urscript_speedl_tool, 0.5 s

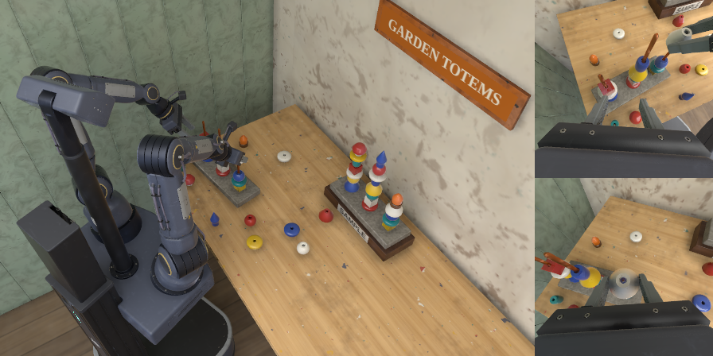R -106 1228 1139, 31 78 55, 87 0 -50, 53. L -274 1219 1243, 55 84 5, 9 -1 -100, 55. Base. Camera 1428, 0 76 65, 100 0 0

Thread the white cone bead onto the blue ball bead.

speedl(in_tool([0.000, 0.000, 0.000, 0.00, 0.00, 0.00]), a=5) # right
rq_move(156) # right
speedl(in_tool([-0.097, -0.019, 0.043, -0.19, 0.07, 0.27]), a=5) # left
rq_move(126) # left
set_base([0.000, 0.000, 0.000])
